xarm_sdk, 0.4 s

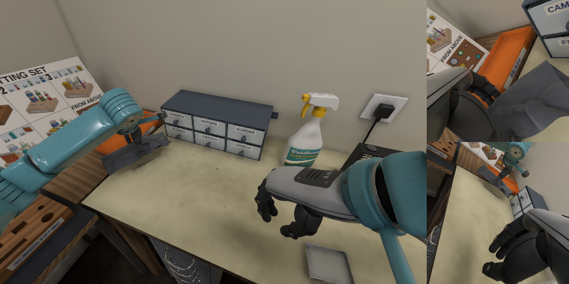R 332 -40 199, 0 0 -100, 61 79 0, 16, tips 15 31 124, 21 63 125, 4 63 125. L 527 384 83, 0 0 -100, -59 -81 0, 60, tips 15 -10 125, 22 -85 125, 4 -85 125. Base. Camera 179 23 478, 73 21 -66, 27 -96 0
right.set_servo_cartesian([331.7, -39.6, 199.5, -179.8, 0.0, 142.6])
right.set_gripper_position(142)
right.move_thumb(14.8, 31.5, 124.4)
right.move_index(20.9, 62.6, 125.1)
right.move_middle(4.2, 62.5, 125.0)
left.set_servo_cartesian([527.3, 383.6, 82.7, 179.8, 0.2, -36.1])
left.set_gripper_position(532)
left.move_thumb(15.4, -9.6, 124.5)
left.move_index(21.6, -84.7, 125.3)
left.move_middle(4.1, -84.6, 125.4)
base.move(0.0, 0.0, 0.0)

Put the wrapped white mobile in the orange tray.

right.set_servo_cartesian([331.7, -39.6, 199.4, -179.8, 0.0, 142.7])
right.set_gripper_position(145)
right.move_thumb(14.6, 31.6, 124.4)
right.move_index(21.6, 63.5, 125.3)
right.move_middle(4.4, 63.0, 125.4)
left.set_servo_cartesian([583.2, 461.5, 85.6, 180.2, 0.4, -19.7])
left.set_gripper_position(404)
left.move_thumb(17.5, -41.8, 118.4)
left.move_index(20.7, -63.1, 122.3)
left.move_middle(4.6, -72.0, 123.1)
base.move(-0.1, -0.1, 0.0)
